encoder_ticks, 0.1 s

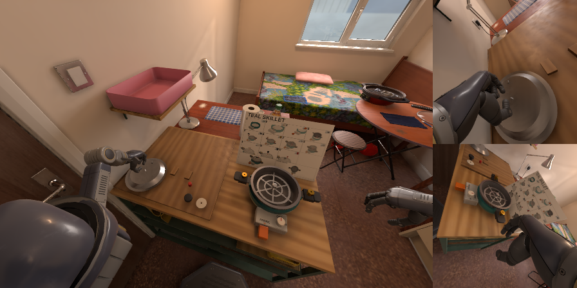R joints 80 64 -60 78 92 -96 -65, 432 -425 193, 0 0 -100, 53 85 1, 39, tips 15 20 124, 24 74 126, 6 74 125, -10 40 66, -21 38 60. L joints 91 38 -57 87 46 -72 -21, 426 516 81, 0 0 -100, -99 -15 0, 7, tips 17 -32 106, 18 -63 108, 6 -44 74, -10 -40 66, -21 -39 60. Torso joints 608. Base. Camera 111 25 674, 69 21 -69, 30 -96 0
2958,2772,1362,2936,3090,956,1312,39,15,20,124,24,74,126,6,74,125,-10,40,66,-21,38,60,3085,2478,1395,3042,2571,1223,1808,7,17,-32,106,18,-63,108,6,-44,74,-10,-40,66,-21,-39,60,608,0,0,2048

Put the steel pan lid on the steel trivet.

2958,2772,1362,2937,3090,956,1312,39,15,20,124,24,74,126,6,74,125,-10,40,66,-21,39,59,3085,2469,1394,3033,2558,1240,1808,7,17,-32,106,18,-63,108,6,-44,75,-10,-40,66,-21,-39,59,608,0,0,2048
